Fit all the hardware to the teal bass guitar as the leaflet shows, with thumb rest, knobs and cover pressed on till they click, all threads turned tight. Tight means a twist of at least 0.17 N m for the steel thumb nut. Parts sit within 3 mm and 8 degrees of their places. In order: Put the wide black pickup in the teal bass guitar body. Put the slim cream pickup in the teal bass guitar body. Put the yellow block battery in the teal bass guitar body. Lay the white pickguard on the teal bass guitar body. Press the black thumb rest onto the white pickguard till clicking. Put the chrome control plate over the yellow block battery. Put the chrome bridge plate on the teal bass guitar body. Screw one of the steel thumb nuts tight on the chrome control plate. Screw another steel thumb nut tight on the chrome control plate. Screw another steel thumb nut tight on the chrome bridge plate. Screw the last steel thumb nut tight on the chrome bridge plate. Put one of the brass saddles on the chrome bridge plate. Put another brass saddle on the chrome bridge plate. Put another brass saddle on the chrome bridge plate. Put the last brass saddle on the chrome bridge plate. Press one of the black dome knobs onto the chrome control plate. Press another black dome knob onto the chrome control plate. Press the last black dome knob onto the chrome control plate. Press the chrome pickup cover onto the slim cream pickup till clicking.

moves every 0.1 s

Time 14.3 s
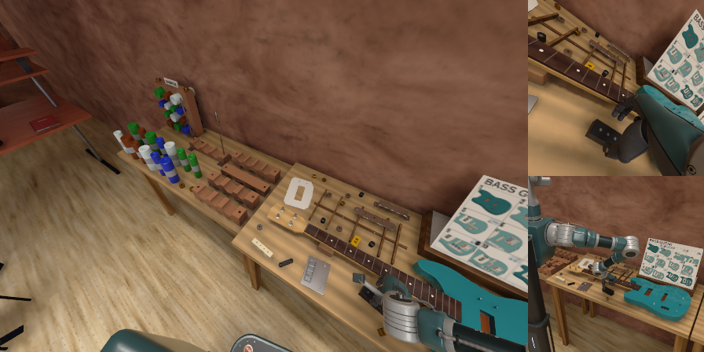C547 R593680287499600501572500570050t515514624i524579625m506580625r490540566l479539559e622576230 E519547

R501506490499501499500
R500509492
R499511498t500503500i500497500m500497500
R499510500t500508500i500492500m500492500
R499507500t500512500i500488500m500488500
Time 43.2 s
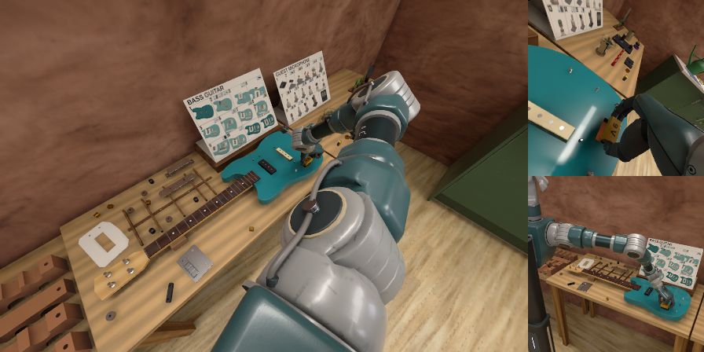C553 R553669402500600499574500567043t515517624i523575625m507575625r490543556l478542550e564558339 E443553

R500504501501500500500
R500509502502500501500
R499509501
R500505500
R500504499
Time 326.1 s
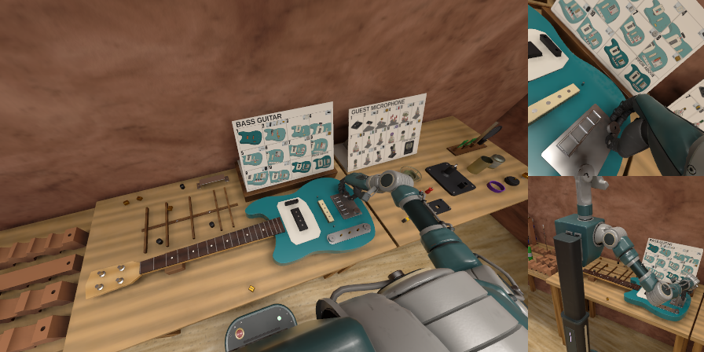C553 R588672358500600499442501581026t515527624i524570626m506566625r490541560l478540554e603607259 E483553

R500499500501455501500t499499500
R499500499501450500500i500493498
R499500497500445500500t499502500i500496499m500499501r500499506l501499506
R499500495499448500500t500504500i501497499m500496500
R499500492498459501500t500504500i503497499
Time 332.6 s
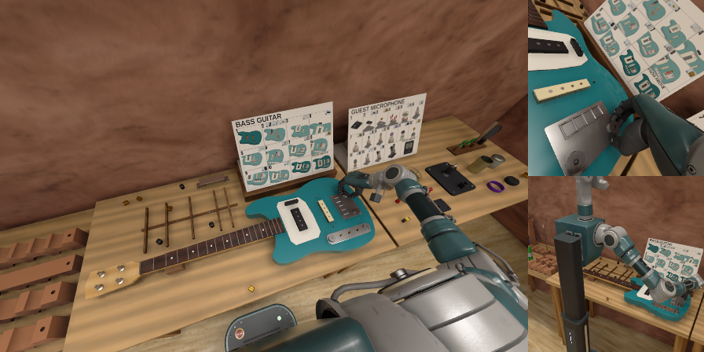C553 R588673358500600499434501575016t511533623i524566625m506563625r490540562l479539556e603605265 E483553

R498499499500550501500r500500497l500500498e482530465
R498499499500549500500e476530473
R498499499500549500500t504514496r500501497l500500498
R498499500500551500500e454537490
R499499500500553500500r500501498l500501498
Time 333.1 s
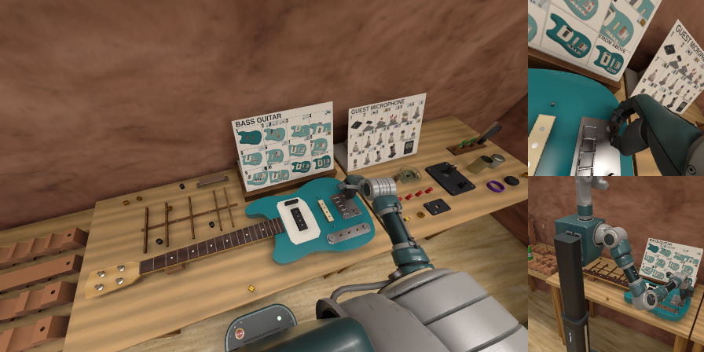C553 R588672358499600499519501598016t511533623i524565625m506562625r490541558l479539553e588622252 E483553

R499499500500556499500
R500500500499558499500
R500500501499559499500r499501499l500501499
R500500500499559499500e451505543
R500500500499559499500e464495548
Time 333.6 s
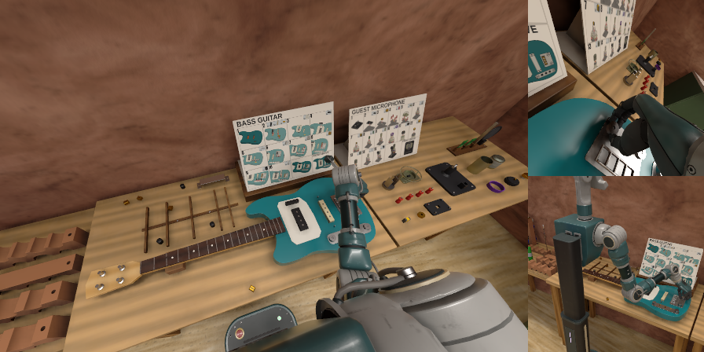C553 R589672358499600500595501532015t510533623i524564624m506561624r490542557l478541552e558634264 E483553

R501500500499559499500i499495499r500501499l500501499e477487552
R501500500499560499500
R501500500499560499500e482475558
R501500499499559499500
R501500499499556499500t505510498i499498500m500497499
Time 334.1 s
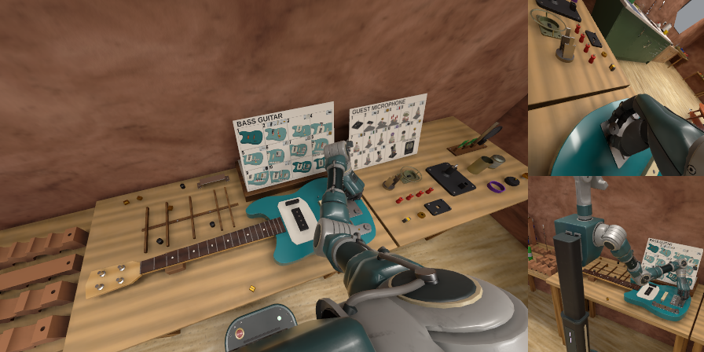C553 R590672357499600500573501432014t507532623i524562624m506560624r490543556l478542551e547623292 E483553

R501500499499548499500t501502500i500501500m500499500
R501500499500530499500t501499500m500501500
R501500498500499500500t502498500i500502500m500501500
R501500498500472500500t503497500i500503500m500502499
R500500498501454500500m500502500
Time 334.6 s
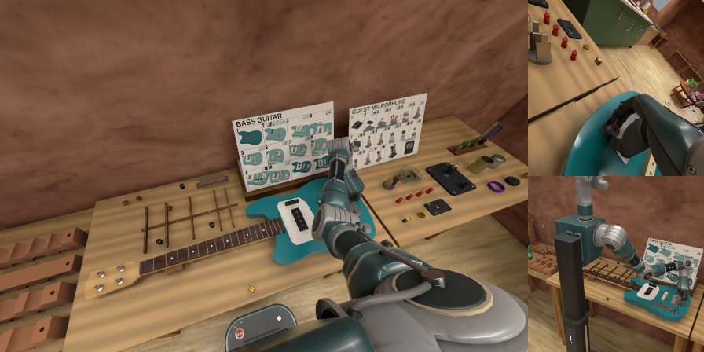C553 R590672357499600499562500422020t507528623i523564624m506562624r490543556l478542551e546618298 E483553

R499500498501446500500t501500500i500503500m500502500
R499500498501442500500i500501500
R500500499501442500500t500501500
R500499499501442500500
R500499499502442500500i500499500
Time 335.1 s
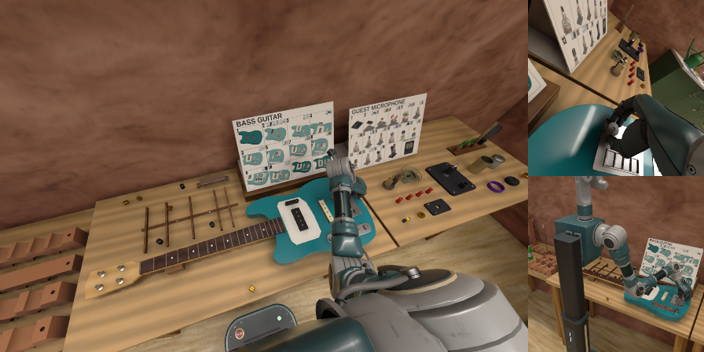C553 R590672358499600499597501525022t508528623i523567624m506564624r490543556l478542551e554632271 E483553

R500499499502442500500i500497500
R499499499502442500500e555490459
R498500499502442501500i500494499
R499499499502443501500i500497500
R499499499501446501500
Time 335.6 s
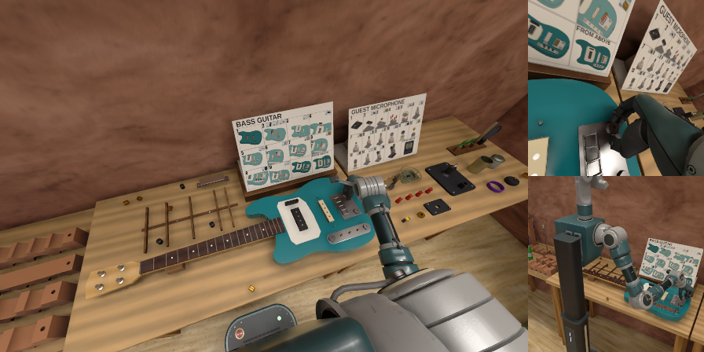C553 R588672358501600499526501597021t508528623i524564624m506564624r490543556l478542551e582626253 E483553

R499499499501449501500i500497500
R500499499501453501500
R501499499501457501500i500496499e532467518
R501499500501458501500t499500500
R500499499501456501500i499494498
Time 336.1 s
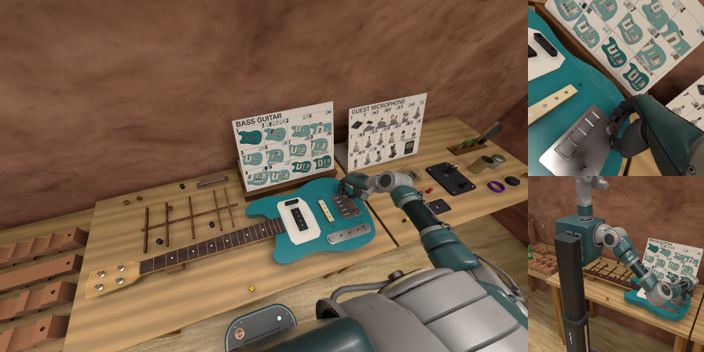C553 R588672358501600499452501587022t509529623i524567625m506564624r490543556l478542551e603607258 E483553

R500499498501455501500
R499500497500451501500i499491497
R499500495499445501500t506500501i500494498m501501501r500498505l501498504
R499500494499447501500t507504501i501497499m501497501r500498510l501497509
R499500491499455500500i502499500
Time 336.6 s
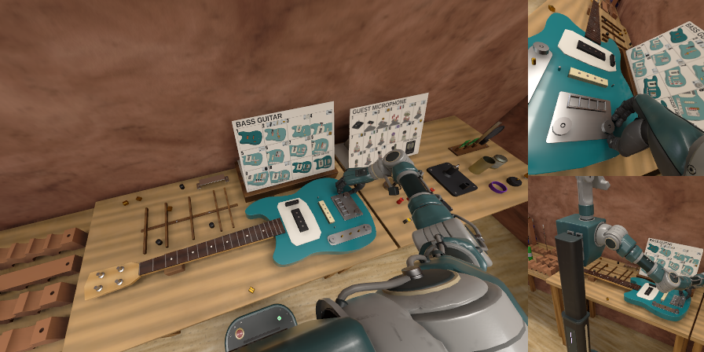C553 R588672359500600502401499510023t514530624i520572626m506564625r490540563l479539557e597603279 E483553

R500499488498470499500t502504500i503500500m500495500
R500499486497485499500t501501500i504499500m500499500
Rt501507498i505495499m500496498r500500499l500500499
Rt502513496i505491498m500493497r500500497l501500497
Rt502515495i505490498m500493497
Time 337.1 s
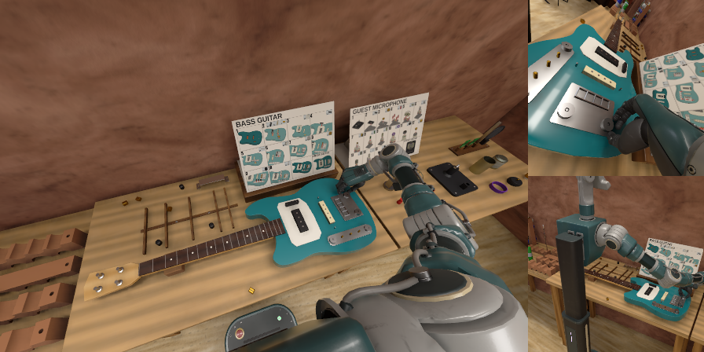C553 R588672359500600503400500493013t515537623i518573626m506557623r490541564l479539558e594601286 E483553

R501500485496502500500t502518493i505487497m500494497r500500497l501501497
R501500484496516500500t502511495i505488497r500500497l501500497
R501500484496531500500t503511496i504487497m500497499l500500498
R502500485497545500500t505510496r500500497l500500498
R502500487497553500500t507511496i503486497m500497499l500500498
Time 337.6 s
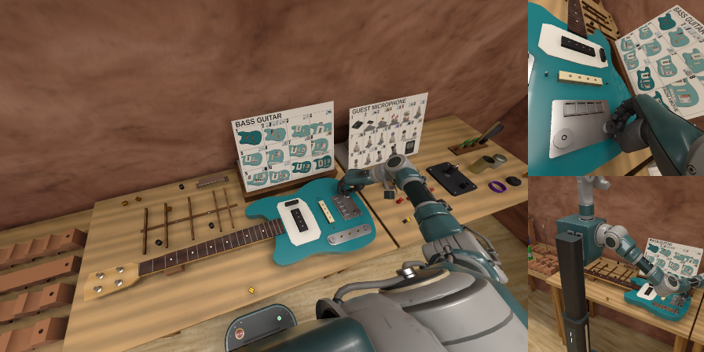C553 R588672358501600502411500545005t507544620i522572626m506554622r490540559l479539554e600604273 E483553

R500499490497553501500r500501497l500501498e511507455
R496499493498550501500m500497499l500501498e493521461
R495499494499548501500e480530466
R495499495499548501500r500501499l500501499e474531473
R494499497499548500500e467532482
